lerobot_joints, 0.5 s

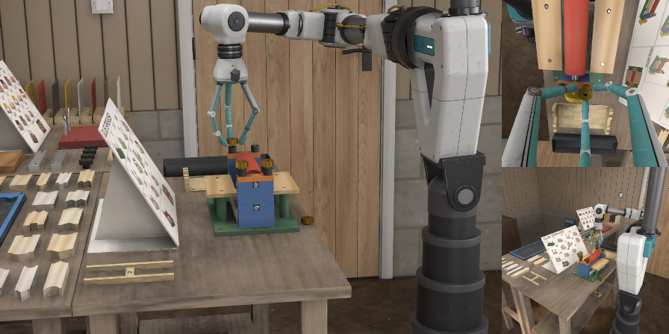R joints 81 84 -71 109 -90 97 -127, 413 -408 163, 0 0 -100, 88 -47 0, 33, tips 0 -23 199, 20 12 199, -20 11 199. Torso joints 333. Base. Camera 634 1594 588, -13 -96 -24, -99 14 -2
{"j1.pos": 80.6, "j2.pos": 84.0, "j3.pos": -71.4, "j4.pos": 109.3, "j5.pos": -89.6, "j6.pos": 96.6, "j7.pos": -127.0, "grip.pos": 19, "thumb_x.pos": 0.0, "thumb_y.pos": -22.5, "thumb_z.pos": 198.9, "index_x.pos": 19.7, "index_y.pos": 11.7, "index_z.pos": 199.5, "middle_x.pos": -19.7, "middle_y.pos": 11.4, "middle_z.pos": 199.1, "t1.pos": 333.4, "forward.pos": 0.0, "left.pos": 0.0, "turn_left.pos": 0.0}

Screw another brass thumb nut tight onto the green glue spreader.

{"j1.pos": 79.0, "j2.pos": 84.1, "j3.pos": -69.7, "j4.pos": 109.2, "j5.pos": -89.6, "j6.pos": 96.5, "j7.pos": -167.0, "grip.pos": 12, "thumb_x.pos": 0.0, "thumb_y.pos": -16.4, "thumb_z.pos": 199.0, "index_x.pos": 12.9, "index_y.pos": 8.1, "index_z.pos": 199.5, "middle_x.pos": -13.3, "middle_y.pos": 8.0, "middle_z.pos": 199.1, "t1.pos": 333.4, "forward.pos": 0.0, "left.pos": 0.1, "turn_left.pos": 0.0}
